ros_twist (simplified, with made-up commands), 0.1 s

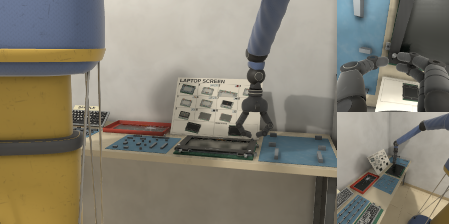R 503 -837 31, 0 0 -100, 24 97 0, 18, tips 0 -21 159, 15 19 160, -15 19 161. Base. Camera -1107 -269 442, 98 -12 -18, -12 -99 0

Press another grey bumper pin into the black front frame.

twist: {linear: {x: -0.039, y: 0.019, z: -0.005}, angular: {x: 0.01, y: 0.02, z: 0.42}}
gripper: {position: 0.018}
thumb: {thumb_x: 0.000, thumb_y: 0.000, thumb_z: 0.000}
index: {index_x: 0.000, index_y: 0.000, index_z: 0.000}
middle: {middle_x: 0.000, middle_y: 0.000, middle_z: 0.000}
cmd_vel: {linear: {x: 0.000, y: 0.000}, angular: {z: 0.00}}
